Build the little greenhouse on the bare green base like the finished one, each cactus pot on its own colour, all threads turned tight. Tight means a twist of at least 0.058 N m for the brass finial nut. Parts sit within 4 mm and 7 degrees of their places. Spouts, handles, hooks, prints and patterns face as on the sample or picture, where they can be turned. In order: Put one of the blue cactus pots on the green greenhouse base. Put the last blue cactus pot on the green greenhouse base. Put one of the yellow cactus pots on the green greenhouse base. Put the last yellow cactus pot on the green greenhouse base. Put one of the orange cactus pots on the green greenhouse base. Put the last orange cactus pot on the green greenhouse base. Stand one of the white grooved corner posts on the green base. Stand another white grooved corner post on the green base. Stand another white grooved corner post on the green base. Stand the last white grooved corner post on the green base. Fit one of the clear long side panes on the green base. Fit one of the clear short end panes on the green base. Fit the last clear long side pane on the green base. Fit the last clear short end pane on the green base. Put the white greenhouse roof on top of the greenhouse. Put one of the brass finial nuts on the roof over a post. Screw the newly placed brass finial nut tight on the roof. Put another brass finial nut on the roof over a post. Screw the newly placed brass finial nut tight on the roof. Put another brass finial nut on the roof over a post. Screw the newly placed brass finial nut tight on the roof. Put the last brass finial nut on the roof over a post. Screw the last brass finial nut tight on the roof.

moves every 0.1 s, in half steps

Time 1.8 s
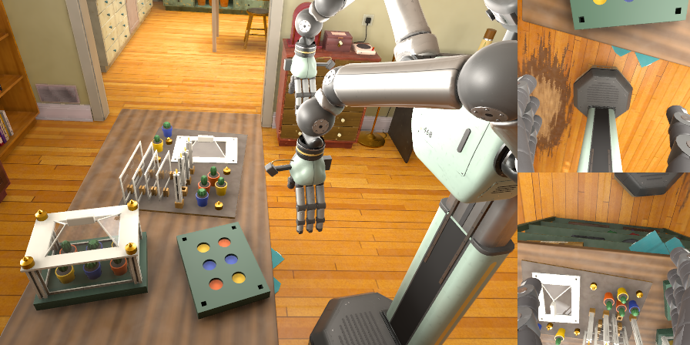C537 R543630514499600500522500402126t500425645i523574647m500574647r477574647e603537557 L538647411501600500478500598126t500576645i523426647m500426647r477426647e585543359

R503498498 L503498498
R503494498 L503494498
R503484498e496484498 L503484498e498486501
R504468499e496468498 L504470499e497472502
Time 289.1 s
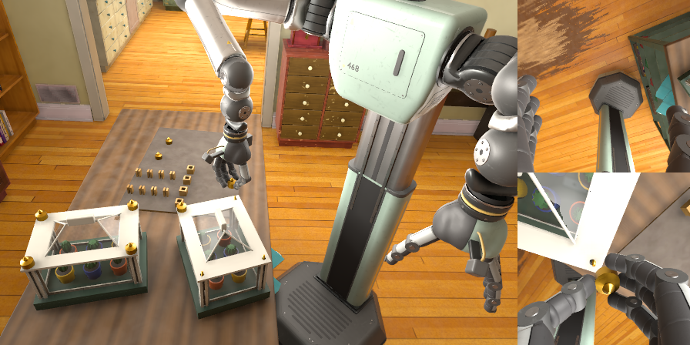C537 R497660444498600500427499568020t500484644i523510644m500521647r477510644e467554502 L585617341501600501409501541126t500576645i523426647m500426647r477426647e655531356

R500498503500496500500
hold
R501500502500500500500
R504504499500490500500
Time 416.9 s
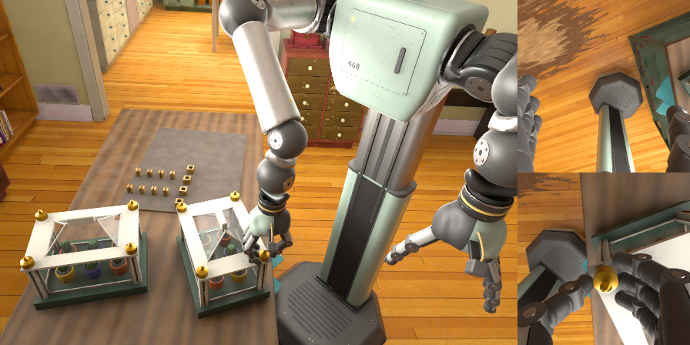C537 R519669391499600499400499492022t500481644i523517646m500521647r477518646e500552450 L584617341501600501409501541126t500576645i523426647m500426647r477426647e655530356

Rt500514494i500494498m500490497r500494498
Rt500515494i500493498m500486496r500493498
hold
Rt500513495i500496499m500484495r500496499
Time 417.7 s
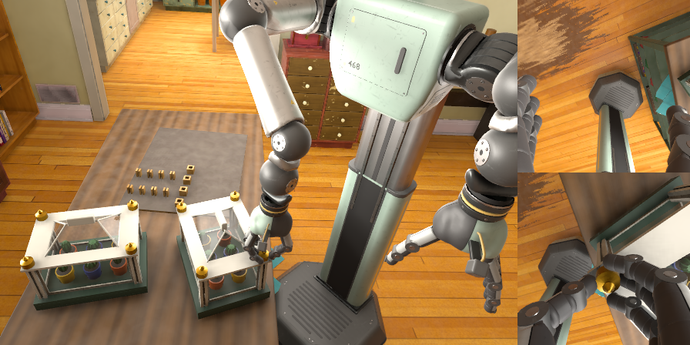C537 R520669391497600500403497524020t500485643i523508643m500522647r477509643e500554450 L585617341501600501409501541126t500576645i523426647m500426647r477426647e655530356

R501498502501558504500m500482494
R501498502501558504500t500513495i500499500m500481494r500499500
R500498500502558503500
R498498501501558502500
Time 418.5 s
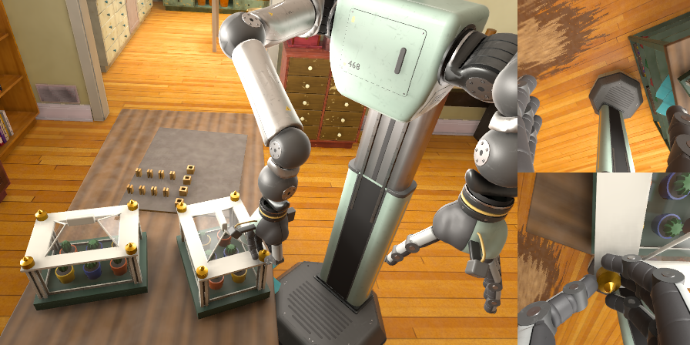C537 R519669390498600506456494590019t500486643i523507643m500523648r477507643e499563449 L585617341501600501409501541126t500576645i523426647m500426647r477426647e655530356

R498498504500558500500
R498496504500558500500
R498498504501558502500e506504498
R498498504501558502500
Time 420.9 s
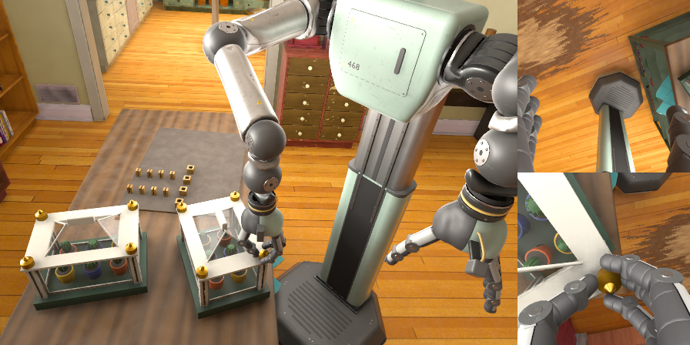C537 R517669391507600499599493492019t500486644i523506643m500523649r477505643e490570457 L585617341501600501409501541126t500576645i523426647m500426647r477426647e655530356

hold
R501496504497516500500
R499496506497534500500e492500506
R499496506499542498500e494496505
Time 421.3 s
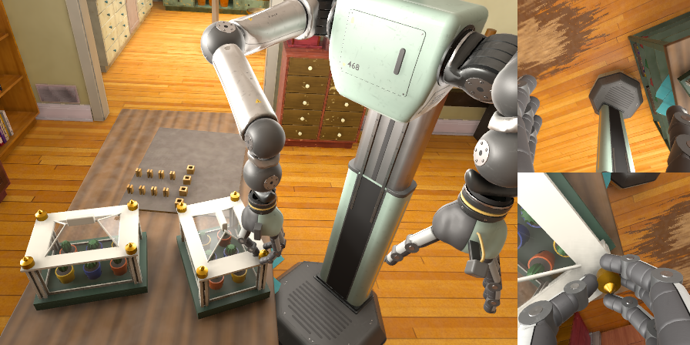C537 R517669392507600497597493477020t500486644i523506643m500523649r477505643e489571459 L584617341501600501409501541126t500576645i523426647m500426647r477426647e655530356

R499496506499542498500t500513495i500499500m500476491
R500496503500528500500
hold
hold
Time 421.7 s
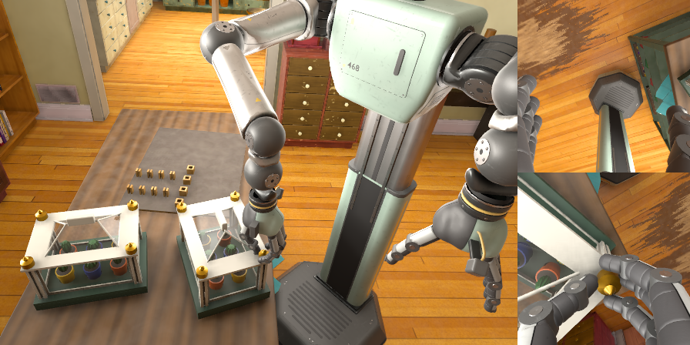C537 R517668392507600497592492461019t500486645i523505643m500522649r477506643e488571459 L585617341501600501409501541126t500576645i523426647m500426647r477426647e655530356

R500498503500500500500
Rm500475490
hold
hold
R500498503
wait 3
Rt500512495m500477491
R498496501t500506498m500488496
R499496498500502503500t500499500m500500501
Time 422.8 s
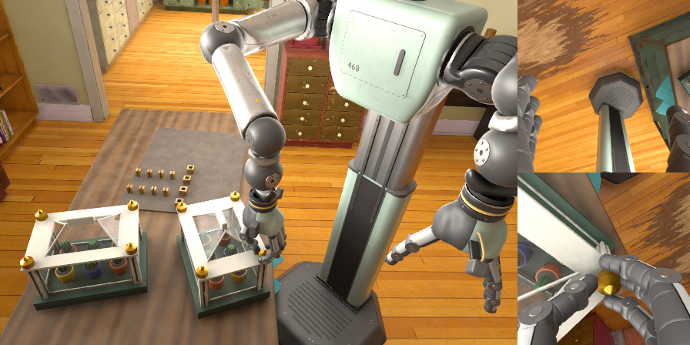C537 R517668392507600497592493462020t500485645i523505643m500523649r477506643e488571459 L585617341501600501409501541126t500576645i523426647m500426647r477426647e655530356

Ri500501500m500501500r500501500
R502494499500500503500
R503496500501500504500t500500499i500502500m500500499r500502500
Rt500499499i500503500m500501499r500503500e510490490
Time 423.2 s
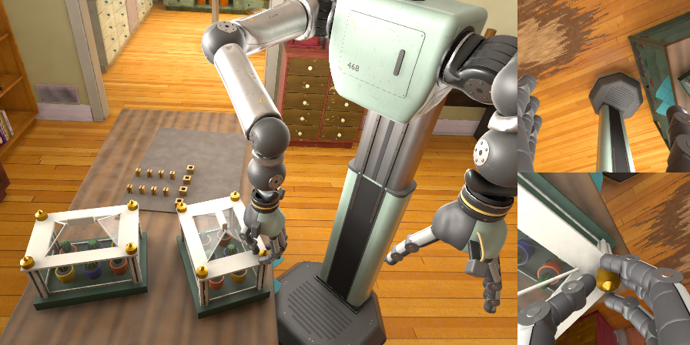C537 R517668392504600497592496461024t500483645i523506643m500524649r477507643e489570458 L584617341501600501409501541126t500576645i523426647m500426647r477426647e655530356

R502498503501500504500t500495499i500507501m500504499r500507501e513480490
R502496503t500491500i500514502m500505499r500513502e512480486
R502496503t500490501i500516503r500515503e507492492
Rm500501499r500512502
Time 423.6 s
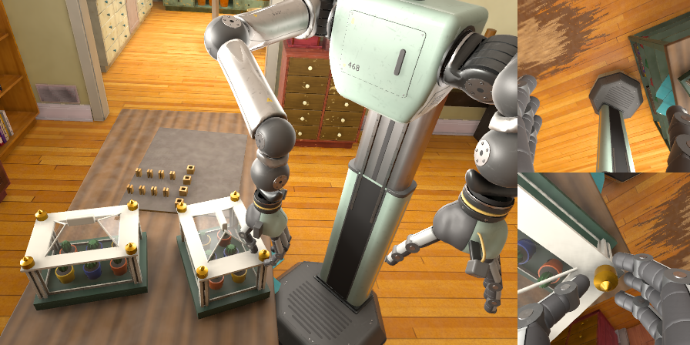C537 R518668392502600498592497461037t500475645i523520646m500529648r477520646e491567456 L585617341501600501409501541126t500576645i523426647m500426647r477426647e655530356

Rt500496500i500507501m500499499
Ri500504501m500497500r500504501
Rm500498500
hold
Ri500501500
hold
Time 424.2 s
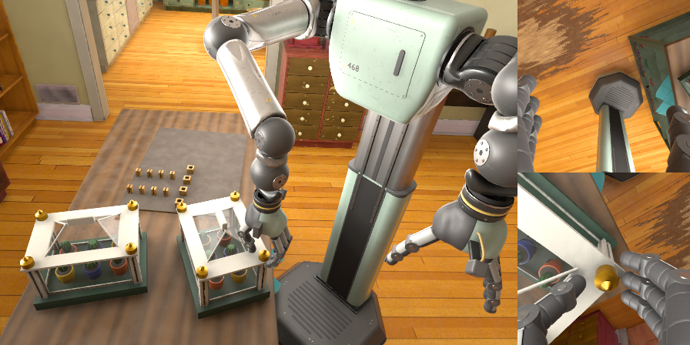C537 R518668392502600498592497461037t500472645i523525647m500527647r477525647e491567456 L584617341501600501409501541126t500576645i523426647m500426647r477426647e655531356

hold
R500500503500468500500t500501500i500498500m500497500r500498500
R500500503500444500500t500505500i500494500m500494500r500494500
R501500502500462500500t500508500i500491500m500491500r500491500
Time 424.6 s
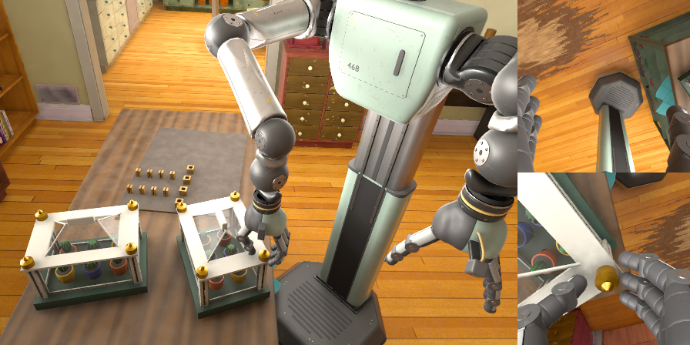C537 R518668391502600498599497485031t500475645i523523647m500523647r477522647e491566456 L584617341501600501409501541126t500576645i523426647m500426647r477426647e655531356

R501500504500492500500t500511501i500494500m500494500r500494500
Rt500505500i500494500m500500499r500494500
Rt500505500i500495500r500496500
R500500503500502500500t500504498i500498499m500494498r500498499
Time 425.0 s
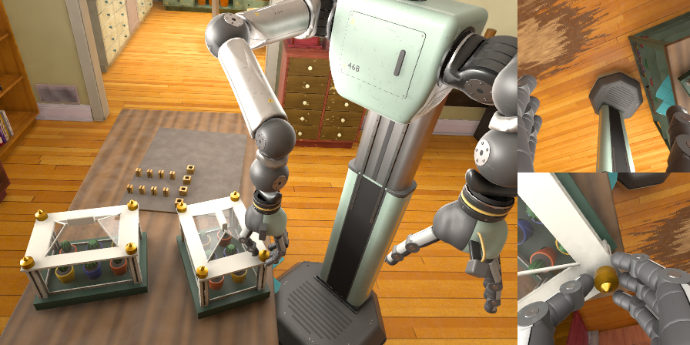C537 R518668392502600498599497485024t500481645i523516647m500523647r477516647e491566456 L585617341501600501409501541126t500576645i523426647m500426647r477426647e655530356

Rt500510496i500496498m500489498r500496498
R501498504500504500500t500516493i500493497m500485497r500493497
R499498506499528498500t500517493i500493497m500485496r500493497
R499498506498552497500i500494498m500484495r500494498
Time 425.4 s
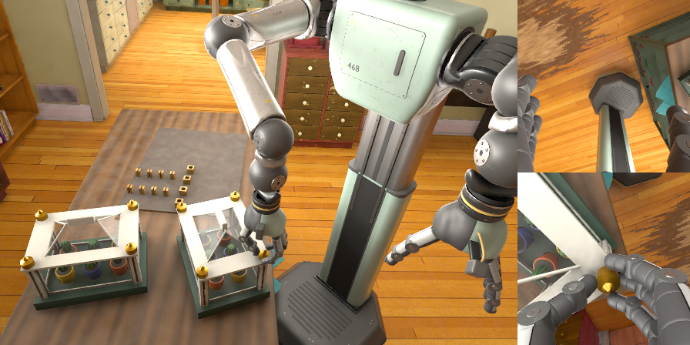C537 R517668392503600498596496471020t500485644i523509644m500522648r477509644e491567456 L585617341501600501409501541126t500576645i523426647m500426647r477426647e655531356

R499498506498560497500m500482494r500496499
R501498504498558497500
R500498503500484500500m500480494
Rt500514494i500499500r500498499
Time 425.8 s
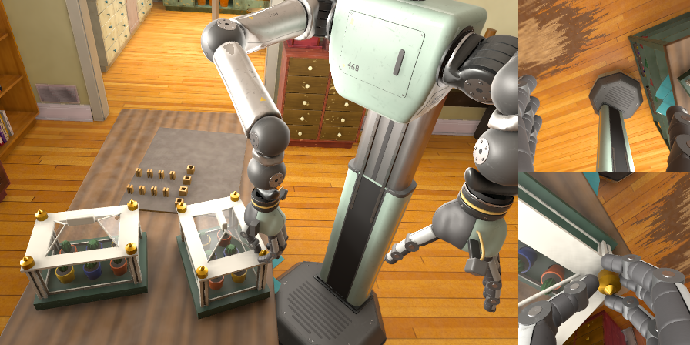C537 R517668393504600497592495460019t500486644i523507643m500523648r477506643e489570458 L584617341501600501409501541126t500576645i523426647m500426647r477426647e655531356

R499498498
Rt500514494i500499500m500479493r500499500
hold
R500498500498506501500
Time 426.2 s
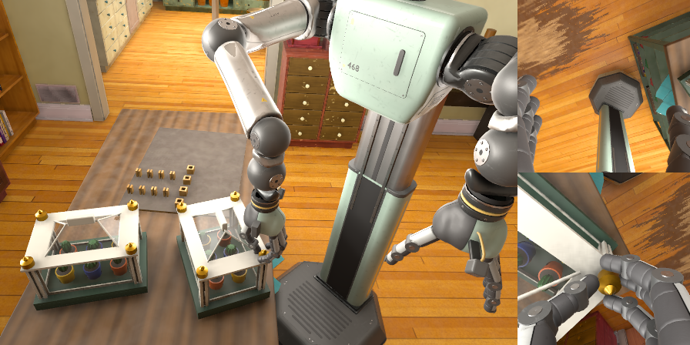C537 R517668393504600497592495461019t500486644i523506643m500523648r477505643e489569458 L584617341501600501409501541126t500576645i523426647m500426647r477426647e655531356

R501498502497520500500
R501498504498534497500
R501498504498542497500
R502498503498540497500
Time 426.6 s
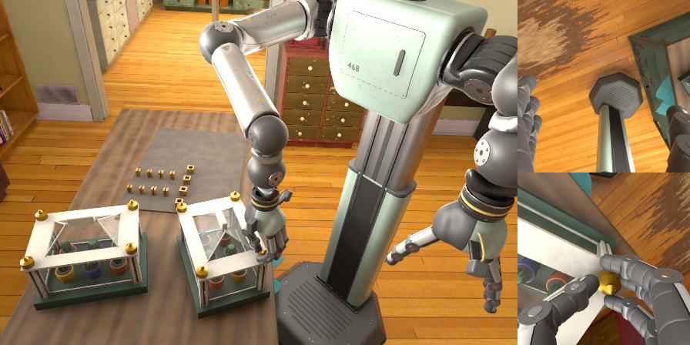C537 R518668393505600495582493443019t500486644i523506643m500523648r477506643e488571460 L585617341501600501409501541126t500576645i523426647m500426647r477426647e655531356

R502498503499524498500
hold
hold
Rt500513495m500480494r500498499
R501496502501502502500t500506498m500491498r500499500
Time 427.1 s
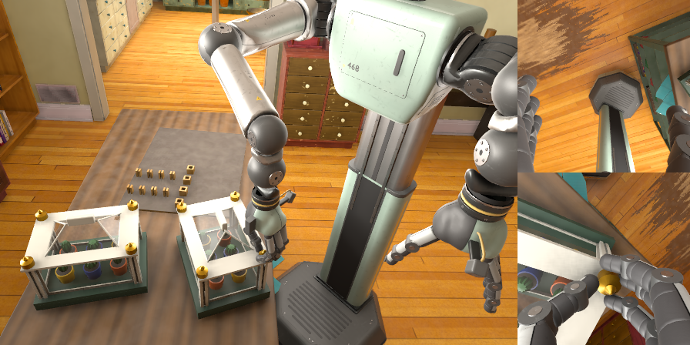C537 R518668393505600494575493435019t500486644i523506643m500523648r477506643e487572460 L585617341501600501409501541126t500576645i523426647m500426647r477426647e655531356

R503496500502502503500t500500499m500501500r500501500
Rt500500499i500501500e512488486
R503496500500500503500t500500499m500501500
R504496502501500504500t500500499i500502500m500501500r500502500
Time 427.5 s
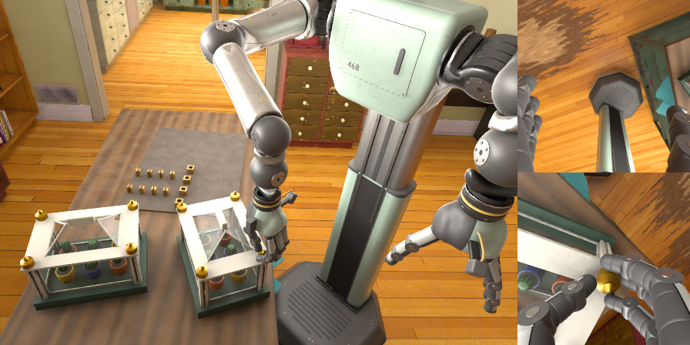C537 R518668392503600496575495434023t500484644i523506643m500525648r477506643e489570459 L584617341501600501409501541126t500576645i523426647m500426647r477426647e655530356

R504498502502500503500t500500499i500503500m500502499r500503500e515484483
Rt500496500i500508501m500505499r500508501e512480486
R502496503501500502500t500490500i500515502m500506499r500515502
Rt500488501i500515503m500504500r500515503
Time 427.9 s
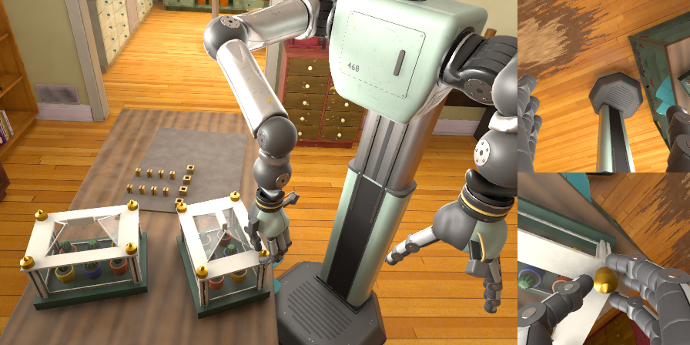C537 R519668392501600497575497434032t500479644i523514644m500528647r477514644e491567457 L585617341501600501409501541126t500576645i523426647m500426647r477426647e655530356

Rt500492500i500511502m500501499r500511502
Rt500497500m500498499r500506501
Ri500503500m500497499
R500498503i500502501m500497500
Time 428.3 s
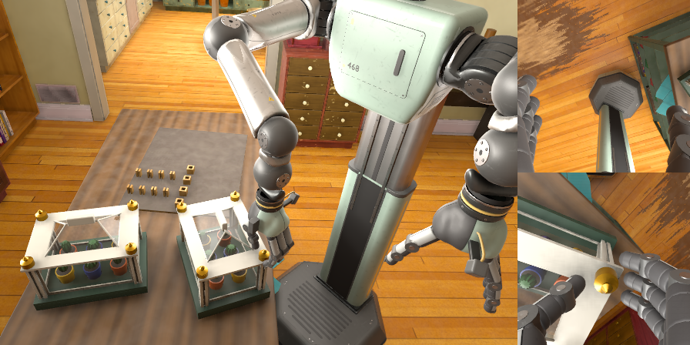C537 R519668392501600497575498434039t500472644i523525646m500528646r477525646e491567456 L584617341501600501409501541126t500576645i523426647m500426647r477426647e655530356

R501490502
R502476503r500501500
R511456501494494499500
R528442496486488498500t500501501
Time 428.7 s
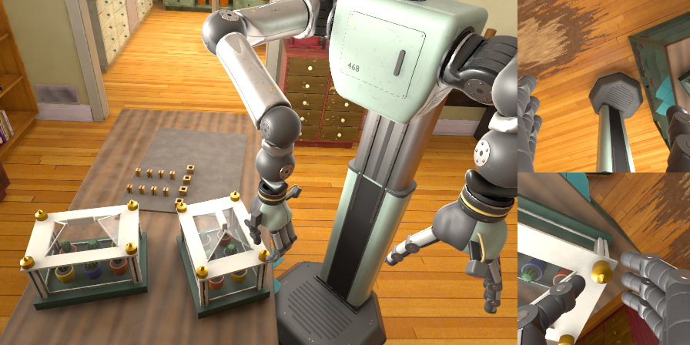C537 R520661392501600494577495436037t500472644i523526647m500526647r477526646e490564457 L585617341501600501409501541126t500576645i523426647m500426647r477426647e655530356

R545438493478482497500t500496501i500504500m500504500r500505500
R559438487473478495500t500493500i500508500m500508500r500508500
R564446485473478495500t500489500i500511500m500511500r500511500
R559456484476482496500i500509500
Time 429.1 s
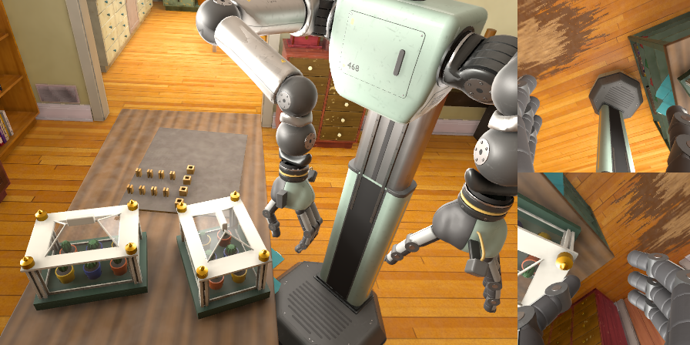C537 R533649388506597476585483451052t500465645i523534647m500534647r477534646e486559462 L584617341501600501409501541126t500576645i523426647m500426647r477426647e655530356

R553466486481484495500
R544476488485486494500
R531488494488490494500
R519498498492494496500
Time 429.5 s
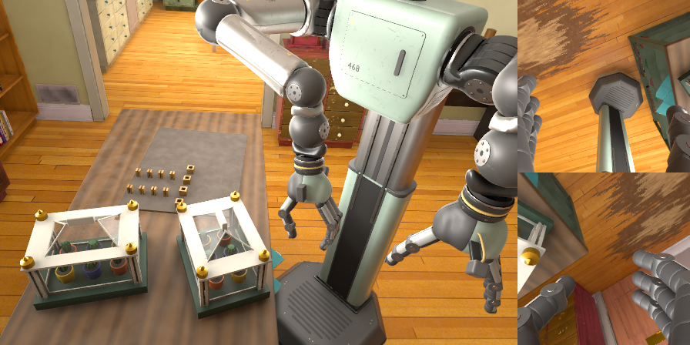C537 R541645385512594467588475460059t500461645i523538647m500537647r477537646e485559463 L585617341501600501409501541126t500576645i523426647m500426647r477426647e655530356

R510502500
R505502503497498500500
R502500503
hold
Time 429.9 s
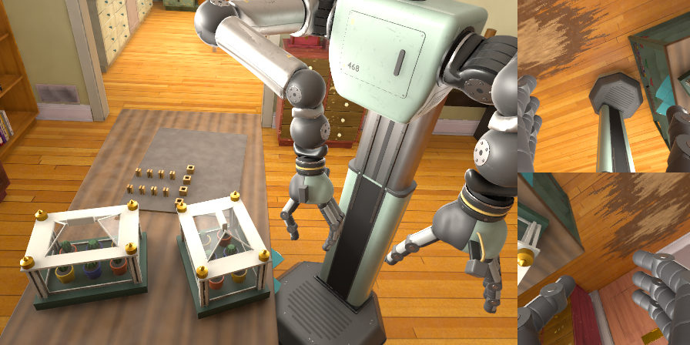C537 R542645385513593465589474462059t500461645i523538647m500537647r477537646e485560463 L584617341501600501409501541126t500576645i523426647m500426647r477426647e655530356

hold
hold
hold
hold
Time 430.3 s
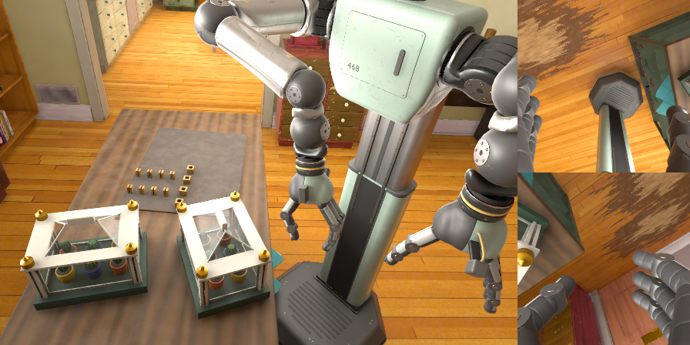C537 R542645385513593465589474462059t500461645i523538647m500537647r477537646e485560463 L584617341501600501409501541126t500576645i523426647m500426647r477426647e655530356

hold
hold
hold
hold
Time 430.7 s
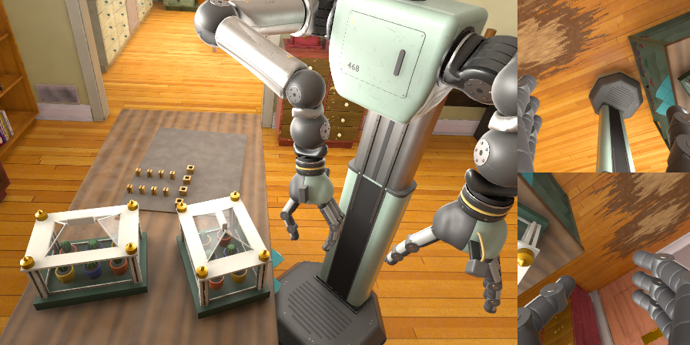C537 R542645385513593465589474462059t500461645i523538647m500537647r477537646e485560463 L584617341501600501409501541126t500576645i523426647m500426647r477426647e655530356

done
